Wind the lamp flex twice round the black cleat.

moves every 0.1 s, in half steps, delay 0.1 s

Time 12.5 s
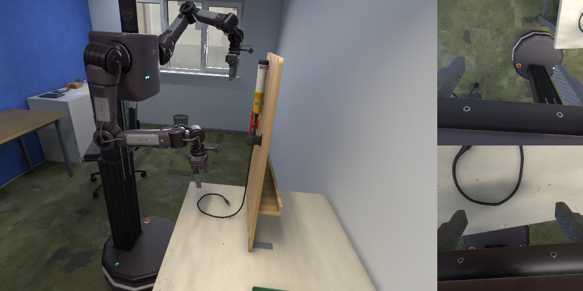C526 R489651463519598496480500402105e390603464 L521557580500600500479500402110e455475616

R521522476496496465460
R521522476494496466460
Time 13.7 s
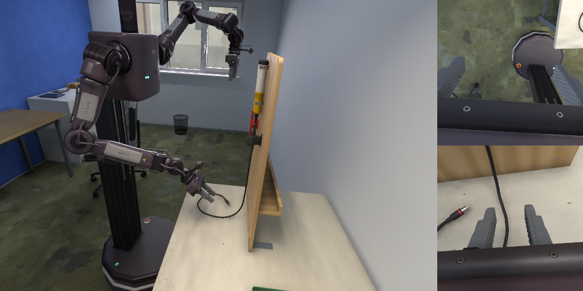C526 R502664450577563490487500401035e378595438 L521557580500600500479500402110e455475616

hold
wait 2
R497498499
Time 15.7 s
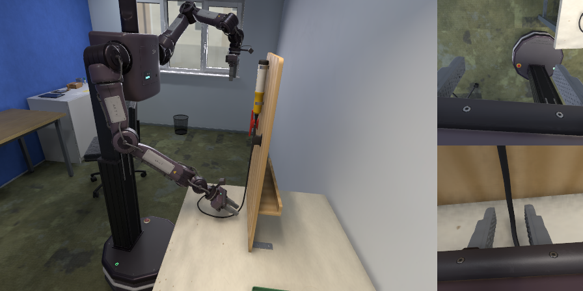C526 R532684453582556492490500400035e413600453 L521557580500600500479500402110e454475617

R505504497
R499500498
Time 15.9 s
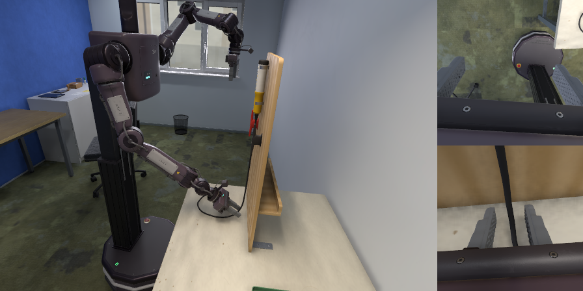C526 R534686453582556492490500400035e417599454 L521557580500600500479500402110e454475617

hold
hold
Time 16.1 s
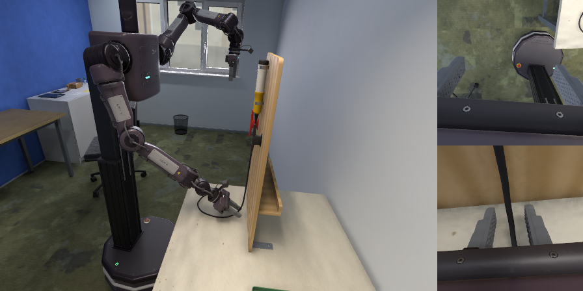C526 R534686453582556492490500400035e418599454 L521557580500600500479500402110e454475617

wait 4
R499496498502500499493
hold
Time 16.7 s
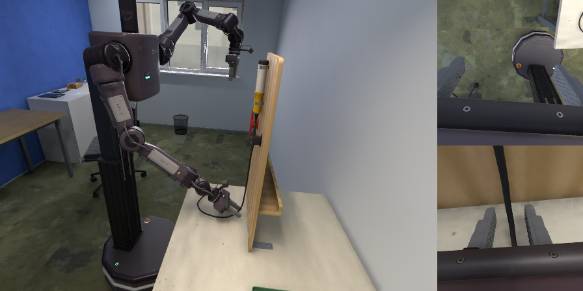C526 R534686453582556492490500400035e418599454 L521557580500600500479500402110e454475617

R496498498
hold
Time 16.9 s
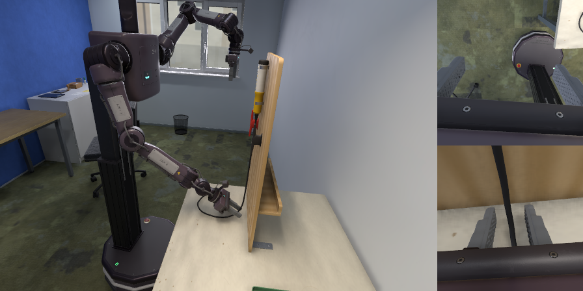C526 R534686453582556492490500400035e418599454 L521557580500600500479500402110e454475617

hold
R497498499500498500493
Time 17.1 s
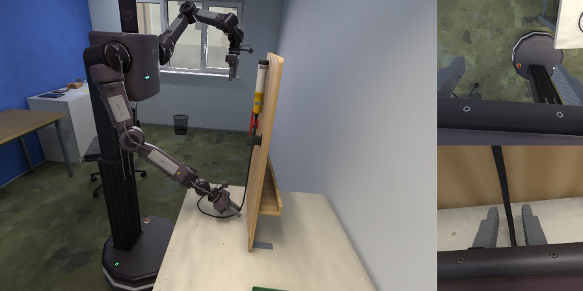C526 R534686453582556492490500400028e418599454 L521557580500600500479500402110e454475617

hold
R499498498500500500493
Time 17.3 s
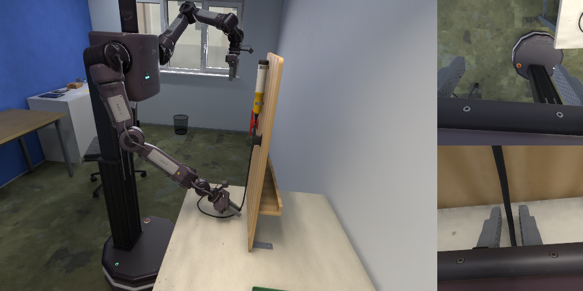C526 R534686453582556493491500400021e418599454 L521557580500600500479500402110e454475617

hold
R497498499500500500495
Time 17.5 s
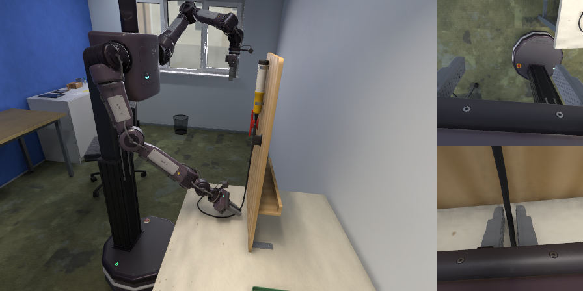C526 R534686453582556492491500400014e418599454 L521557580500600500479500402110e454475617

hold
R497498499500500500497
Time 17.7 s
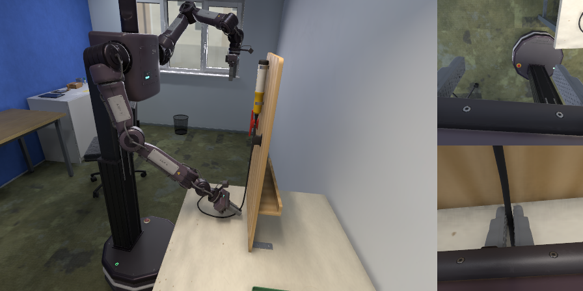C526 R534686453582556493491500400008e418599454 L521557580500600500479500402110e454475617

hold
hold
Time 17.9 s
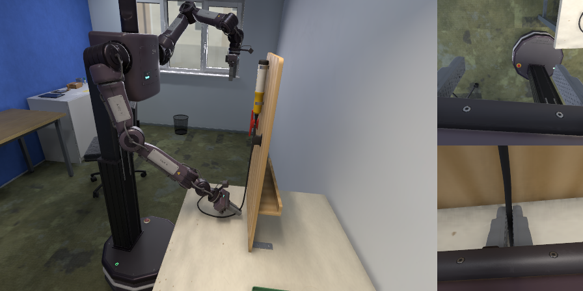C526 R534686453582556492491500400006e418599454 L521557580500600500479500402110e454475617

R496494489
R494490469500502504497
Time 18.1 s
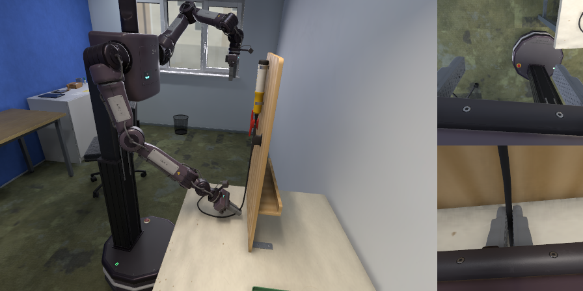C526 R534686453582556493491500400006e418599454 L521557580500600500479500402110e454475617

R493482440501502509504 L496498498
R490476411503502512500
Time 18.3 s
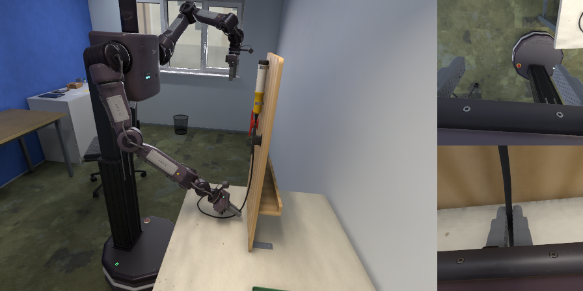C526 R534685450581558492490500400006e417599452 L521557580500600500479499402110e454475617

R487472394503502512500
R488470391503502512500e498478437
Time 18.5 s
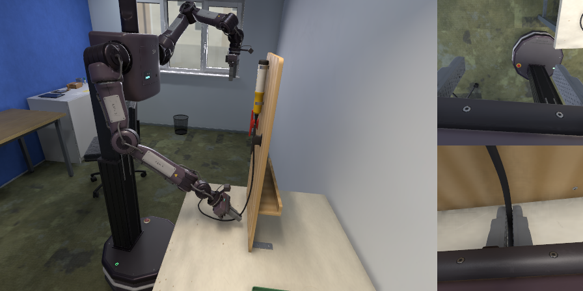C526 R532682438578562492489500401006e414598446 L521557580500600500479499402110e454475617

R491470392501504513500e507474440
R495466392501504513500
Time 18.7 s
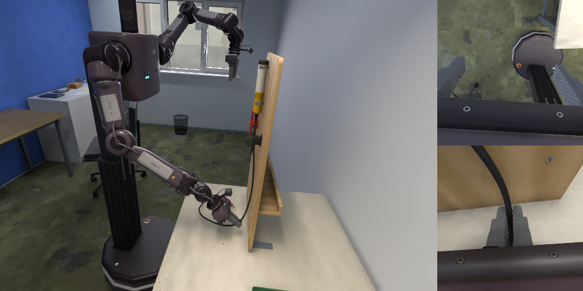C526 R531679426574566491488500401006e413596439 L521557580500600500479500402110e454475617

R497462395503504512500
R496456398503506512500
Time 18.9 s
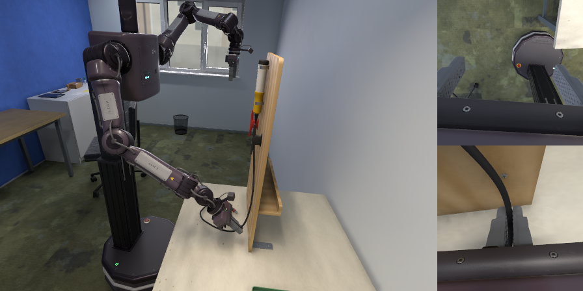C526 R531677417572569490487500401006e413593433 L521557580500600500479500402110e454475617

R497448403502506511500
R495438408501506506500
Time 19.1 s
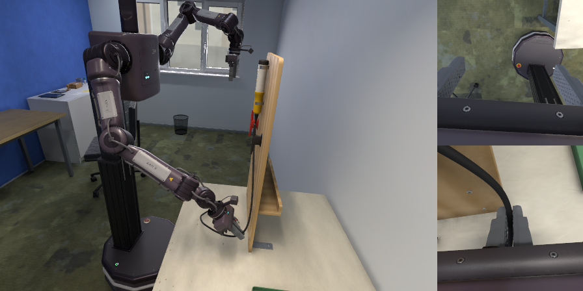C526 R530671403568573489484500401007e415590428 L521557580500600500479500402110e454475617

R494428413501506502500
R493420421500506500500
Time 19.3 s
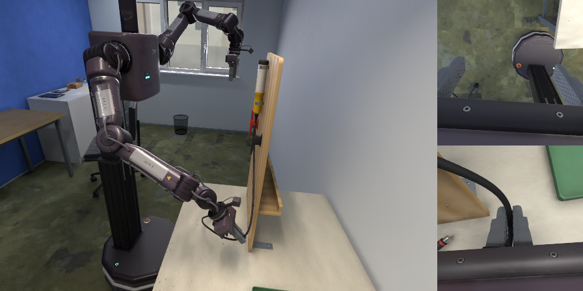C526 R530664393566574488482500402007e415587423 L521557580500600500479500402110e454475617

R494414430
R495408436500504500500
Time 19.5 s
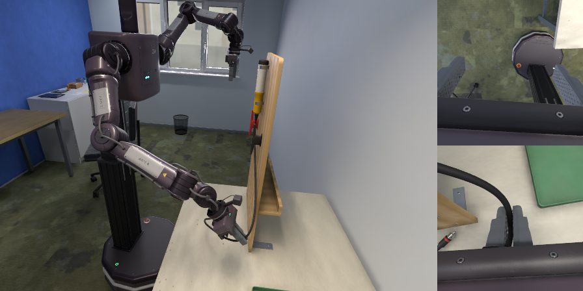C526 R529655385566574487480500402007e414584419 L521557580500600500479500402110e454475617

R495404440500506500500
R494402446
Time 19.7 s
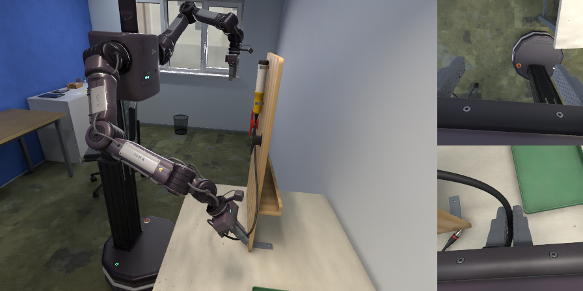C526 R529647379566574486479500402007e412581415 L521557580500600500479500402110e454475617

R494400450502502499500
R493398453502504499500
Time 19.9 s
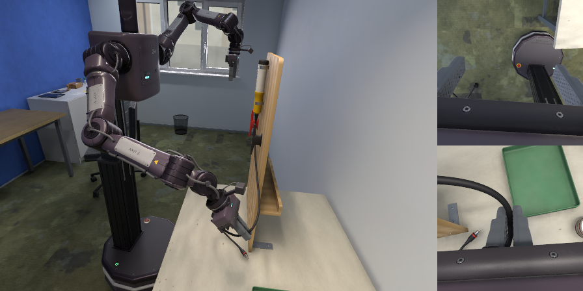C526 R528634371566574485477500403007e412578412 L521557580500600500479500402110e454475617

R494396457500504500500
R494394462
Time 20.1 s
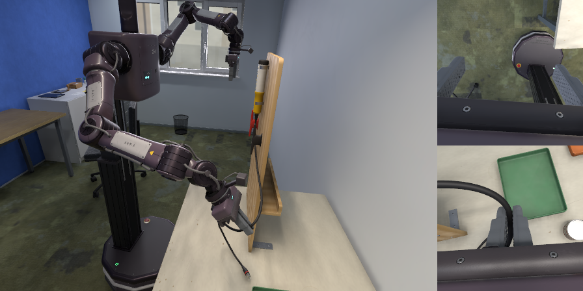C526 R528623366565574484476500403007e412574409 L521557580500600500479500402110e454475617

R494390469500502500500
R494388478
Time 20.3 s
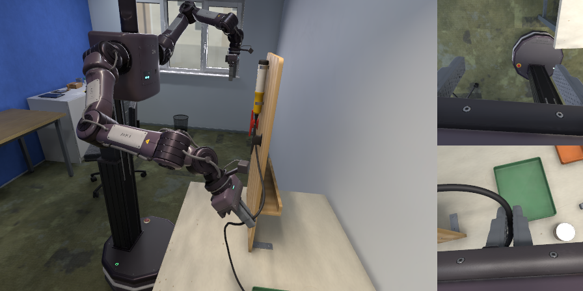C526 R527611362565574484476500403007e413570406 L521557580500600500479500402110e454475617

R495388487
R495386496502502499500
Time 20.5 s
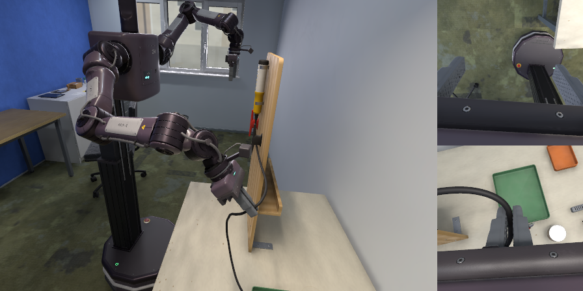C526 R527602360565574483475500403007e414566404 L521557579500600500479500402110e454475617

R497386506
R498386517
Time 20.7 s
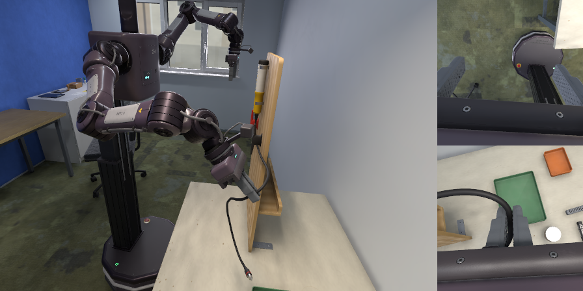C526 R526587359565574483475500403007e416562402 L521557579500600500479500402110e454475617

R499388526500498500500
R500390537e534446492
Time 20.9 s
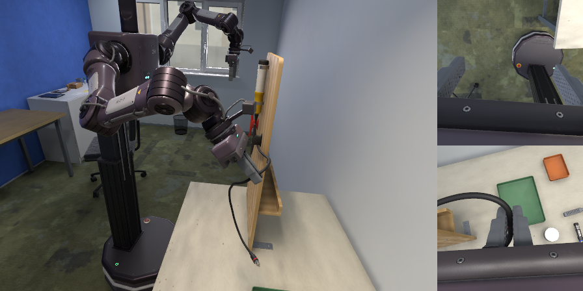C526 R526575361565574483475500403007e419558401 L521557580500600500479500402110e454475617

R503396545500498500500e524434486
R501400550e509420479
